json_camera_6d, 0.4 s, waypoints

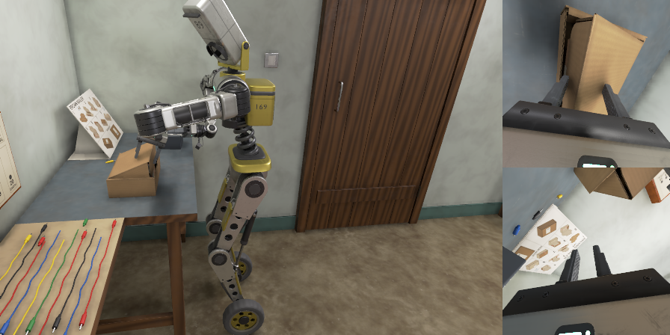R -402 -179 1599, -92 6 -40, 39 -10 -92, 26. L -431 -40 1322, -39 86 32, -90 -29 -31, 64. Base. Camera 657, 5 -91 -41
{"right": {"position": [-0.402, -0.179, 1.599], "rotation": [0.090, 0.994, -0.068, 0.391, -0.098, -0.915], "gripper": 0.026}, "left": {"position": [-0.431, -0.040, 1.322], "rotation": [0.177, 0.415, -0.892, -0.905, -0.287, -0.314], "gripper": 0.064}, "base": [0.000, 0.000, 0.000]}

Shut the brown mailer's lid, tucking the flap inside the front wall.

{"right": {"position": [-0.362, -0.203, 1.667], "rotation": [0.201, 0.873, -0.444, 0.284, -0.486, -0.827], "gripper": 0.026}, "left": {"position": [-0.422, -0.028, 1.328], "rotation": [0.178, 0.420, -0.890, -0.910, -0.273, -0.311], "gripper": 0.082}, "base": [0.000, 0.000, 0.000]}
